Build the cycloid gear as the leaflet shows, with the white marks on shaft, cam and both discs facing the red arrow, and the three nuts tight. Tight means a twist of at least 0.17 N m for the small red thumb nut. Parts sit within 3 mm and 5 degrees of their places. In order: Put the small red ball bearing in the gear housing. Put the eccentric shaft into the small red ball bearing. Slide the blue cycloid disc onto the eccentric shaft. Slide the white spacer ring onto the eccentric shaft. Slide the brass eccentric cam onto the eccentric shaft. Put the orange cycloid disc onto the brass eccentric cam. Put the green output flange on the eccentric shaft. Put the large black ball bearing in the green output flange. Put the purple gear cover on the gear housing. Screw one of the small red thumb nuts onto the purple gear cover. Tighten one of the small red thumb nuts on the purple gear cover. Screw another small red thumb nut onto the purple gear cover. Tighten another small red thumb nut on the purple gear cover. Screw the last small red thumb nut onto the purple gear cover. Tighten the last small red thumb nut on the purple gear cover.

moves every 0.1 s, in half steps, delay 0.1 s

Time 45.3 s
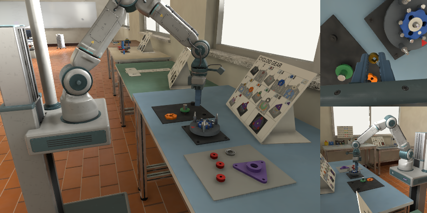C521 R540589478500600500466500406017e470482494

R520512402500528500500e537522475
R512530433
R508536465497504499500
R501522487
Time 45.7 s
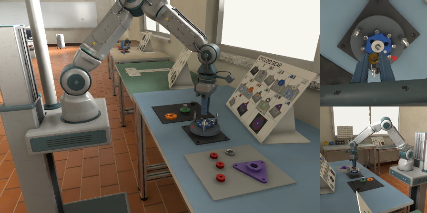C521 R543591461500600500452500412017e476486490

hold
hold
hold
R500506500503500501500
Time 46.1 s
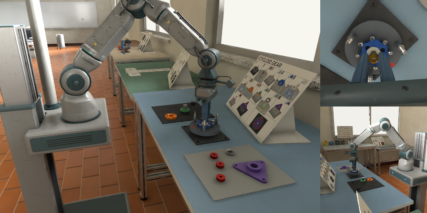C521 R543594460500600499451500413017e477487490

R501514502504498500500
R500518500
R500516500502500499500
R500514500
